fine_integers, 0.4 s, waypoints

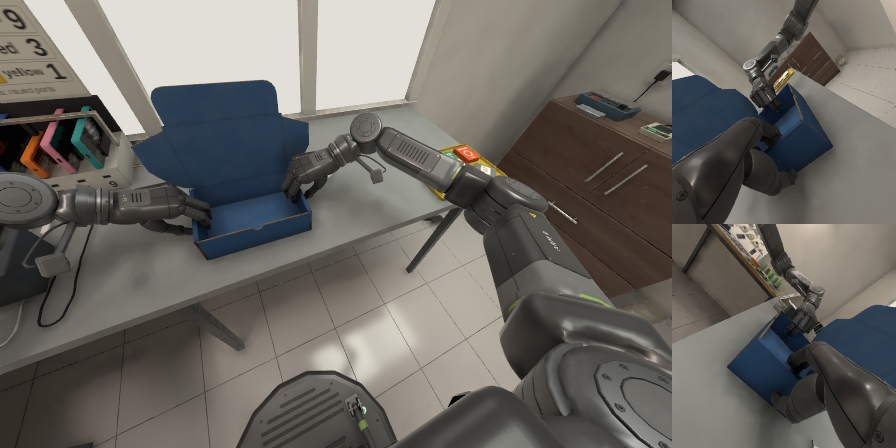R 566 -137 37, 13 37 -92, -11 93 35, 10, tips 16 29 123, 22 54 123, 6 54 122, -10 44 61, -21 39 57. L 552 89 37, 15 -34 -93, -1 94 -34, 22, tips 15 -28 125, 23 -65 125, 6 -64 125, -10 -40 65, -21 -39 60. Base. Head -24 40. Camera 183 -35 446, 53 -31 -79, -40 -91 9
56628,-13740,3727,-1323,29375,5528,1008,1609,2905,12297,2189,5423,12275,578,5402,12165,-1008,4369,6146,-2091,3920,5700,55215,8882,3731,-519,29451,-5209,2185,1511,-2802,12471,2346,-6537,12501,565,-6438,12497,-977,-4015,6521,-2103,-3933,5954,0,0,0,-4200,6992

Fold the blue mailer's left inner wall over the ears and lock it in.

56444,-13507,2289,-1284,29596,5589,2897,1409,2405,12497,2423,6834,12580,618,6836,12532,-1006,4027,6755,-2130,3924,5955,55242,8917,3453,-514,29507,-5182,2211,1522,-2804,12506,2343,-6556,12519,649,-6476,12484,-1075,-3998,6638,-2038,-3945,5893,0,0,0,-4198,6992
